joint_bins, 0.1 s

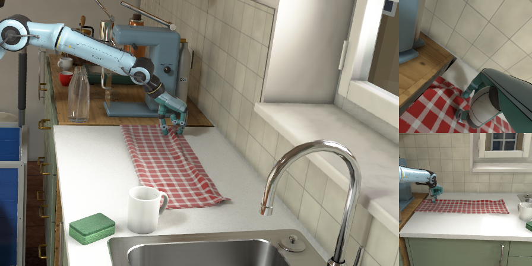R joints -75 13 27 66 17 35 -26, 405 796 21, 0 6 -100, 0 100 6, 19, tips 18 30 148, 18 82 149, 8 52 88, -12 48 78, -26 47 71. Camera 2249 284 711, -89 30 -34, 28 95 11

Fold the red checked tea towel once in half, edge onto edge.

128 127 128 129 128 128 127 27 128 129 128 128 126 128 128 128 128 128 128 128 128 128 128
